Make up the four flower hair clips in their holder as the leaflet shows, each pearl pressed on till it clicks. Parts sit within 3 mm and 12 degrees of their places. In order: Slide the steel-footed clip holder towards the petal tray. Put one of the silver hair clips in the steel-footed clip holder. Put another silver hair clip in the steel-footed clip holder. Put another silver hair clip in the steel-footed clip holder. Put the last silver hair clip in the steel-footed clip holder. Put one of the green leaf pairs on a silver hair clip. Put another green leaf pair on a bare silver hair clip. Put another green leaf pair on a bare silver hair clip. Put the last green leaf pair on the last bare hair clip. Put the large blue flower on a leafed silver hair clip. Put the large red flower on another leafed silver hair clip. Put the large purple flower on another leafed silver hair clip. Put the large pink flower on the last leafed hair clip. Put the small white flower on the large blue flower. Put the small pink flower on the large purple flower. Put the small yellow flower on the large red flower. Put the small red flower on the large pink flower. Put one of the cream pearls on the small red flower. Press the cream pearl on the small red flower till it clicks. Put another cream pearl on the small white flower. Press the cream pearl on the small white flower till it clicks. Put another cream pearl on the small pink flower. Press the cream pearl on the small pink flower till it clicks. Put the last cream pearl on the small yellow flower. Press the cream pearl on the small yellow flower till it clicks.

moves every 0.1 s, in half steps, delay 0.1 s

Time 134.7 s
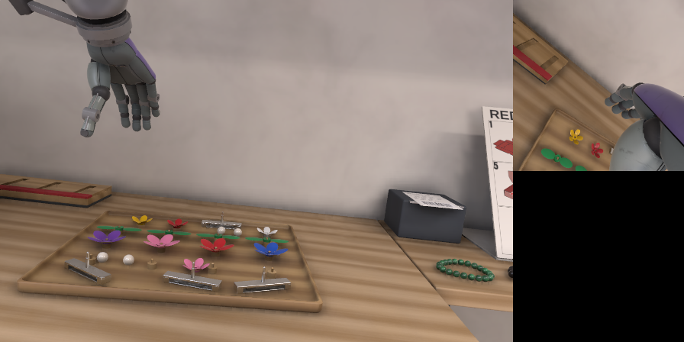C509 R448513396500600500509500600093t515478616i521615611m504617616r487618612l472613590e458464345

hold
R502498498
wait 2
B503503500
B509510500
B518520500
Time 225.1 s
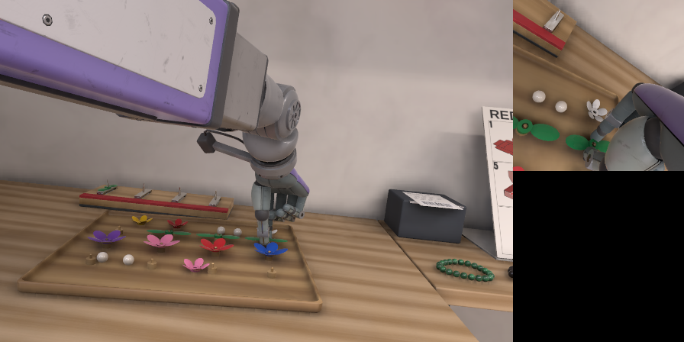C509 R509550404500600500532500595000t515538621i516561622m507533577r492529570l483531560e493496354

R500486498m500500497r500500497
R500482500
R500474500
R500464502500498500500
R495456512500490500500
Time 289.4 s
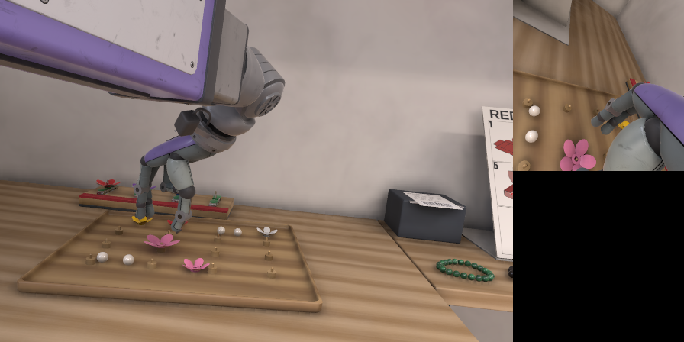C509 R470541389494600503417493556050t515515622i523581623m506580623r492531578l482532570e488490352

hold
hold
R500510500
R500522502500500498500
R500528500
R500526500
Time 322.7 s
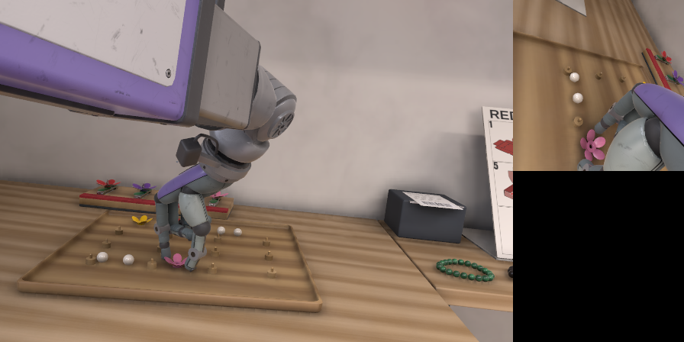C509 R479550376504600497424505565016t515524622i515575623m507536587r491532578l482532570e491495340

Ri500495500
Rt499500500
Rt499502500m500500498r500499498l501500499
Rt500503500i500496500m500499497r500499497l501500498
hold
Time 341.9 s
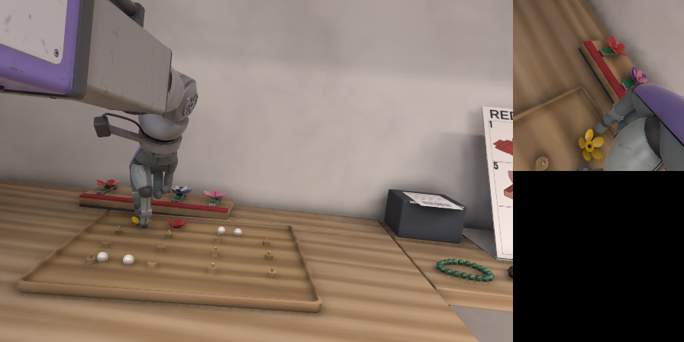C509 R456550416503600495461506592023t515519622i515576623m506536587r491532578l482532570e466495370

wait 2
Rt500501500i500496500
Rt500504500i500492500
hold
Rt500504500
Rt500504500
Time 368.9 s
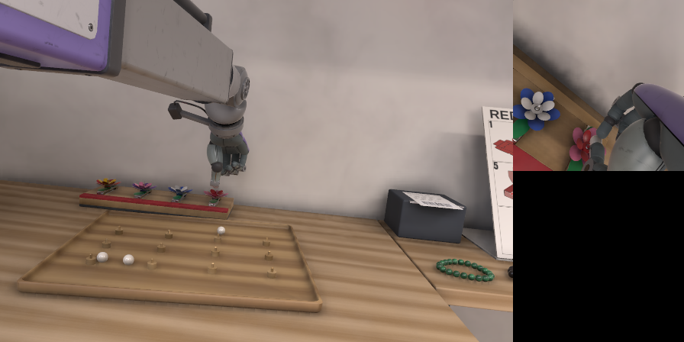C509 R484542450500600500505500600000t518536604i520557603m507534579r492530571l483531564e481490398

R500500498
R502504498
R502508498
R502508498
R500506498
R500504498
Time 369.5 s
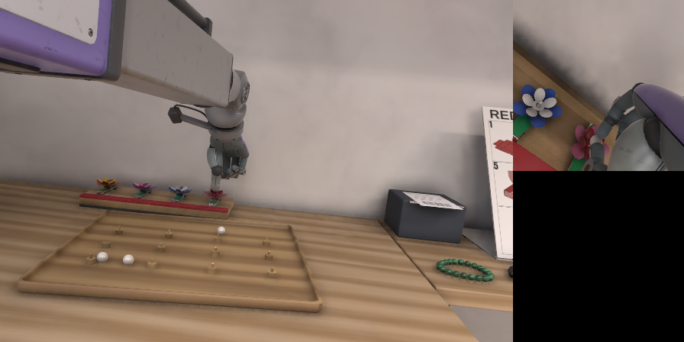C509 R484544450500600500505500600000t518536604i520557603m507534579r492530571l483531564e482491398

hold
R502500498i500498500m500500499r500500499
Rt500501500i500499500
Rt500499500i500501500m500500501r500500501
Rm500500501r500500501
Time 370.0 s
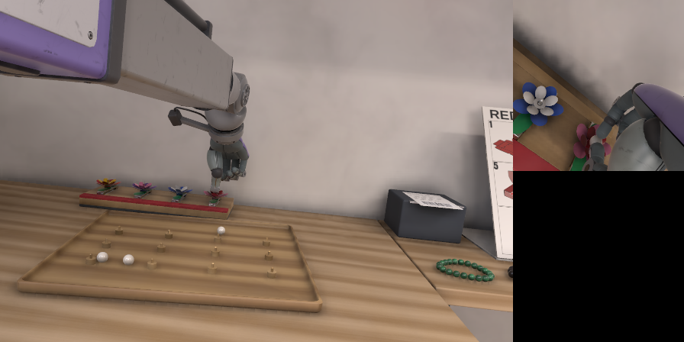C509 R484545450500600500505500600000t518536604i519557604m507534579r492530571l483531564e482492398

Rt500498500i500501500r499500500
Ri500501500r500500499
Rt500497500i500503500
Rt500494500i499507501m500501502r500500501l500500502
Rt499493500i498509502m500502504r499501503l500500504
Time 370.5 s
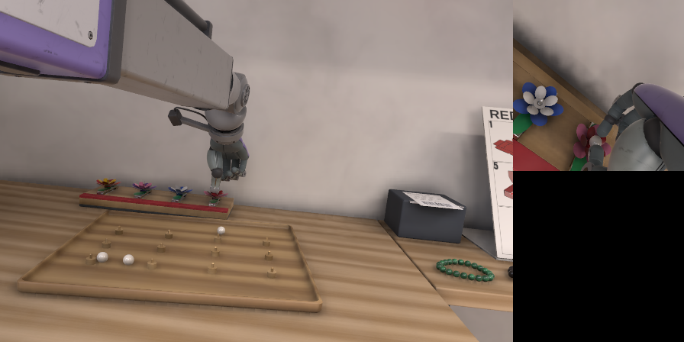C509 R484545450500600500505500600000t518534604i519560604m507534580r492530572l483531564e482492398

Rt500495500m500502505l499501505
Rt500498500r499501503
Rm500501502r500501503
Rm500500502l500501502
Rr500500501
Rl500501502
hold
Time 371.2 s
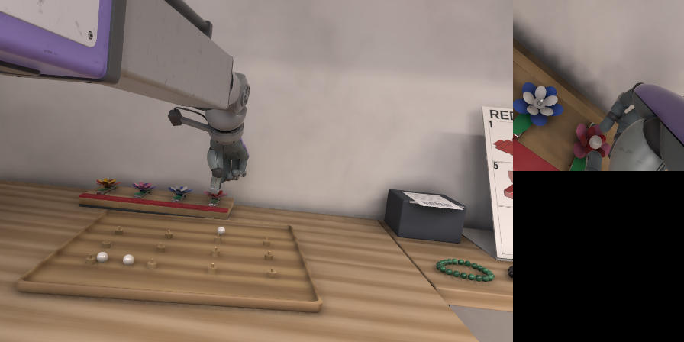C509 R484545450500600500505500600010t518527604i518569606m507536587r491531578l481533570e482492398

hold
R500490498
R500482498t500502500i500498500
R500480500502500500500t500505500i501495499
R500488502i501495499l501500500
Ri501495499
Rt500502500i500495499
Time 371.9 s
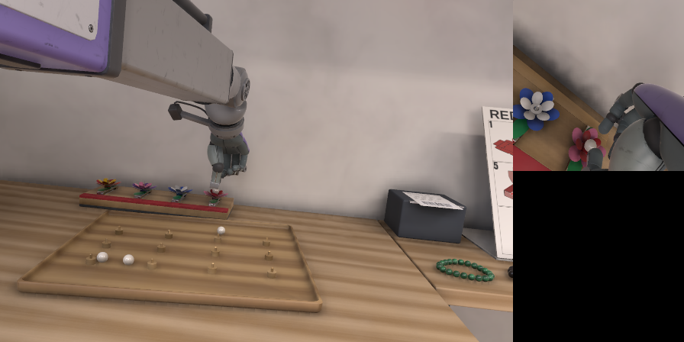C509 R484542450500600500505500600004t518531604i518564605m507536586r491531578l482533570e481490398

Ri500495499
Rt500502500i501495499
Rt500503500i501495499
Rt500504500i501496499
Rt500504500i500496499
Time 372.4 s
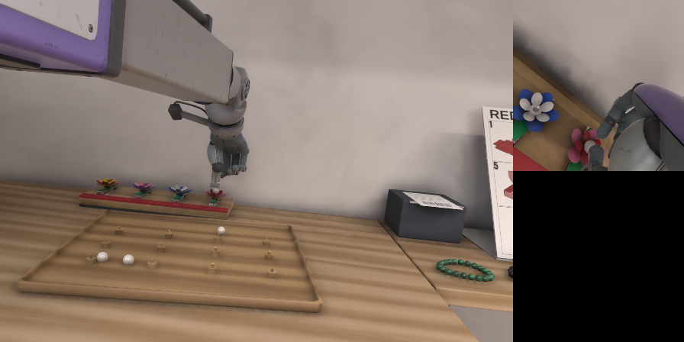C509 R484542451500600500505500600000t518534604i519557603m507536586r491531578l482533570e481490398

Rt500504499
Rt500504500
Rt500504500
R502502498
R502510498t500503500
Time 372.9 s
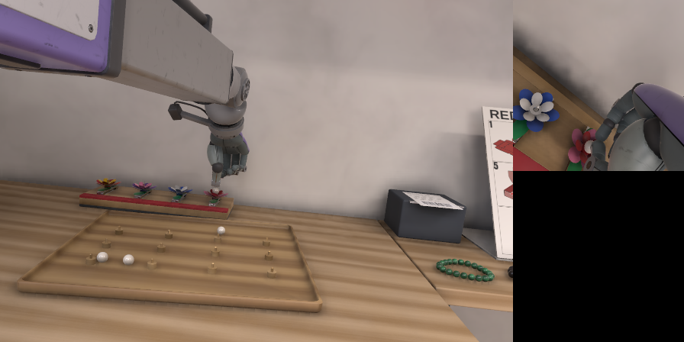C509 R484542451500600500505500600000t517540605i520553603m507536586r491531578l482533570e481490398

R500514498t500503499
R500514498t500501499
R500516500t501501498i501496497m500500499r500500498
R502518500t502506496i502491494m500499496r500499496l501499497
R500518500t502512493i503487491m500498496l501499496
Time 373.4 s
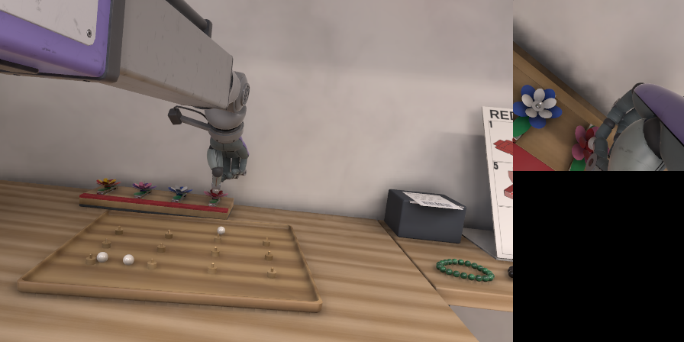C509 R484544450500600501505499600000t517542602i520553602m507536586r491531578l482533570e482492398

R500520498i503487491m500498496r500499496l502499496
Rt502512494m500498496r500499496l502500496
Ri503488492m500498496r500499496l501500496
Rm500499496r500499496l501499496
Rm500499496r500499496l501499496
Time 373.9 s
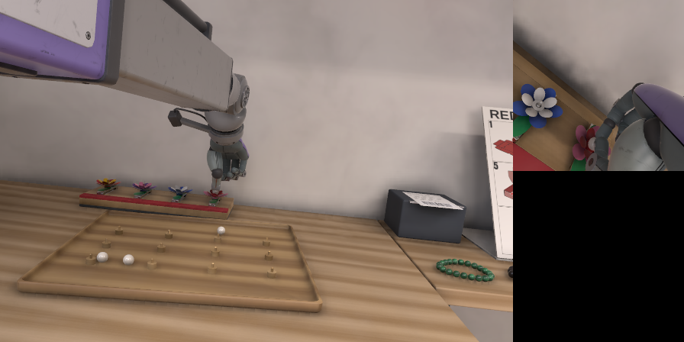C509 R484545451500600501506499600000t517542600i520552601m507533580r492530573l483531563e482493398

Rm500499496r500499496l501500496
R500512498t503516491i504485489m500499496r500499496
R500504498t503517490i504484488m500500496r500500496l500500498
R503492494498498500500t503514492i503486490m500500499r500500498l500500501
R503476486500496500500t502504498i501497497m500501503r500500503l500501504
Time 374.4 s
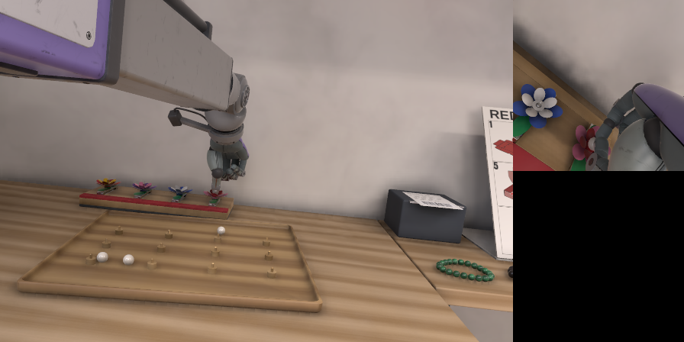C509 R484545451500600501506499600000t517543601i520552601m507532574r492528568l484531558e482492398

R507468465500488500500t500494501i498511503m499503511r500502509l499501511
R512474437500476500500t500486502i497516504m499503509
R516490411500466500500t500488503m499503509r499502505l499500504
R518496399500462500500t500491504m500501503r499501503l500501502
R518502395500462500500t500497501m500501503l500501502
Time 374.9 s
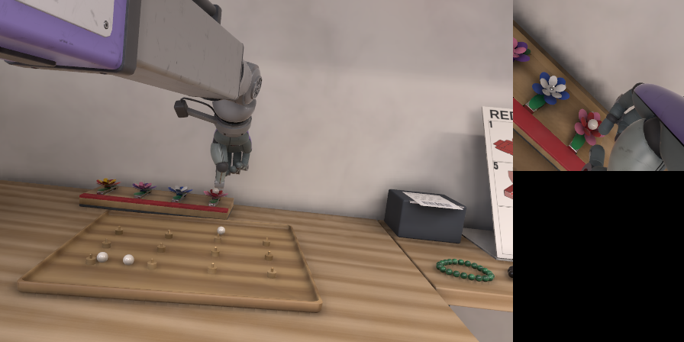C509 R486540440500600501491500600004t518531603i518565605m506535584r492531576l482531567e486488388

R517504401500462500500
R516512413498466500500l500501502
R513522431498472502500
R509528451498480502500
R507524473l500500501
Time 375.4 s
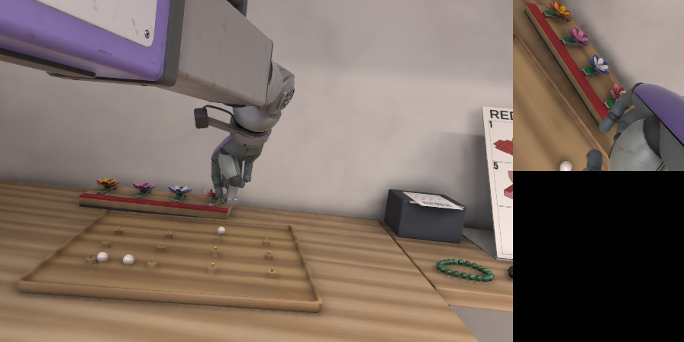C509 R490543418501600501462499593008t518529604i518567605m506536587r491531578l482533569e495490369

R503518488500496500500
hold
hold
hold
R500510498498500500500
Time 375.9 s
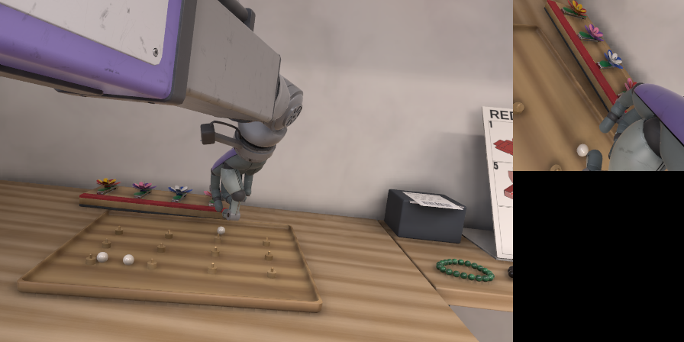C509 R491547414500600501458499591008t518528604i518567605m506536587r491531578l482532570e497494367

R500522498
R500528498
R500524498
R500520498
R500512498
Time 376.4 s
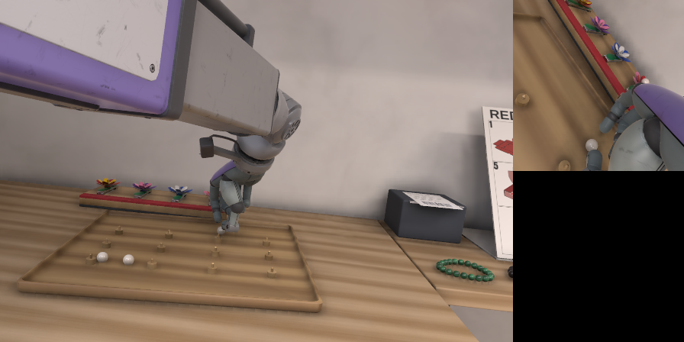C509 R491552414500600500458500591008t518528604i518567605m506536587r491531578l482532570e497498367

R500506498
R500502498
hold
Rt500502499i500499500
Rt500505500i501496500
Rt500505500i501495500
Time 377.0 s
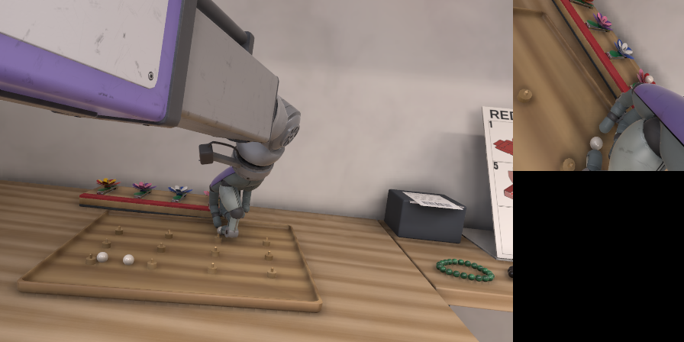C509 R491554414500600500458500591008t518529604i518567605m506536587r491531578l482532570e497500367

Ri501495499
Ri500495499
Rt500501500i500495499
Rt500502500
Rt500503500
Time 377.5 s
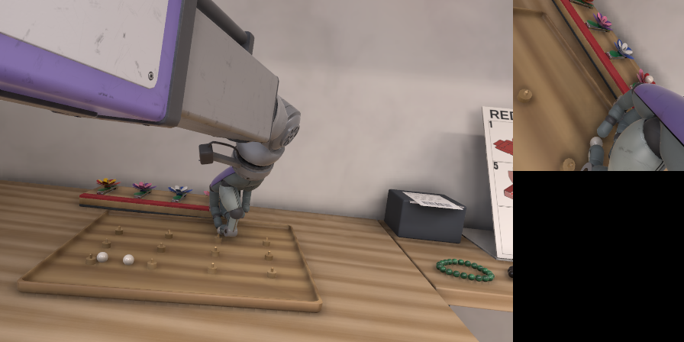C509 R491554414500600500458500591000t518534604i519559604m506536587r491531578l482532570e497500367

hold
Rt500501498i500497498m500500499r500500498l501500500
Rm500499496r501499496l501499497
Rt500502498m500498496l501499496
Ri500498499m500498496r500499496
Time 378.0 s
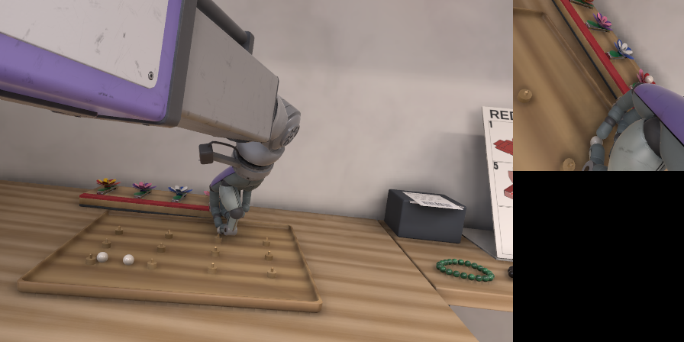C509 R491554414500600500458500591000t517535604i519557603m506536586r491531578l482532569e497500367

Rm500499496r500499496l501500498
Rr500499496l501500498
Rt500501499m500500497
R500496498
R500492498
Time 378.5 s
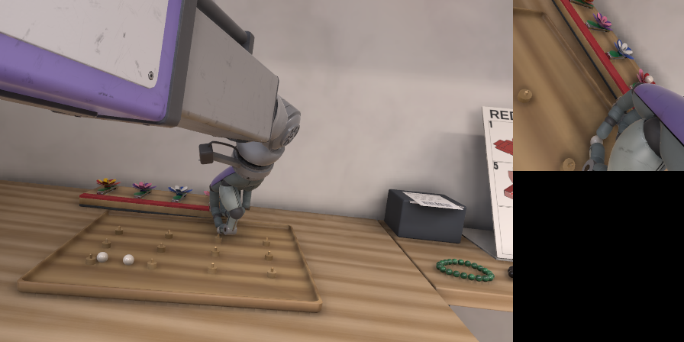C509 R491554414500600500458500591000t518536604i519557603m506534579r492529572l483531564e497500367

R500488498
R500486498
R500478500
R500466500
R493454507500504500500
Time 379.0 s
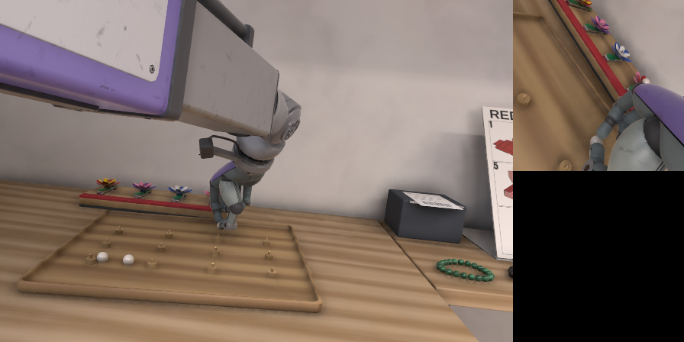C509 R491551414500600500458500591000t518536604i519557603m506534579r492529572l483531564e497497367

R484444521500510500500
R470446545500518500500
R455460568500526500500
R442478587500532500500
R437490594502536500500
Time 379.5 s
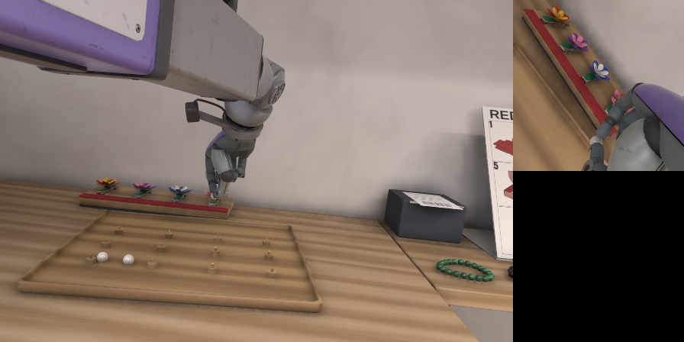C509 R485540423500600499468501595000t518536604i519557603m506534578r492529572l483531564e490488374

R437496592502536500500
R442498587502534500500
R449502576502530500500
R458506560502524500500
R470510541502518500500
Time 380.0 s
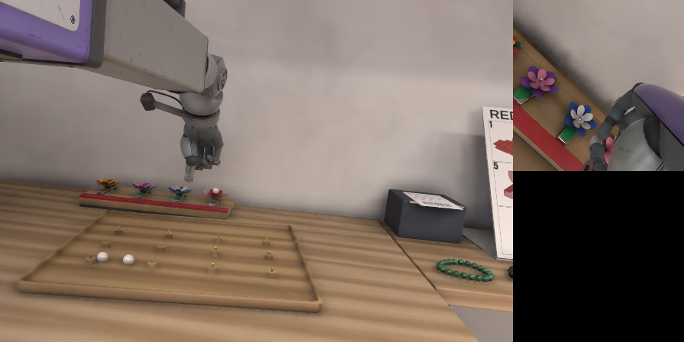C509 R472539443500600499494501600000t518536604i519557603m506534578r492529572l483531564e472487393

R482512524502510498500
R493510511502506498500
hold
hold
R500498498
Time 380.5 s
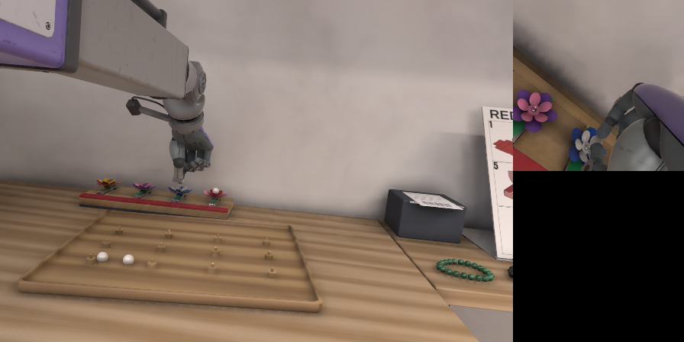C509 R466542452500600500506500600000t518536604i519557603m506534578r492529572l483531564e465490399

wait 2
R502500498
R502502498
R502506498
R500508498
R500506498
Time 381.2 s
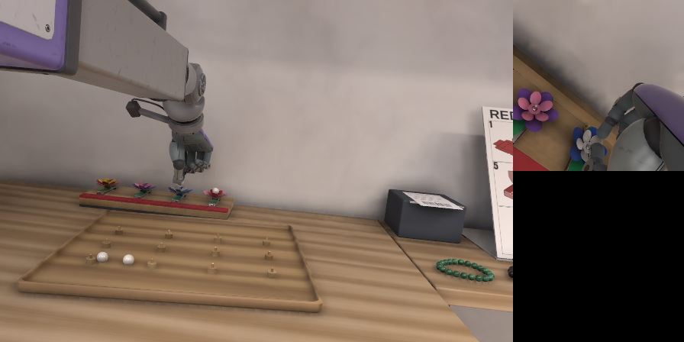C509 R466543452500600500506500600000t518536604i519557603m506534578r492529572l483531564e465491399

R500504498
hold
R502502498i500499500
hold
Rt500499500i500501500r500500499
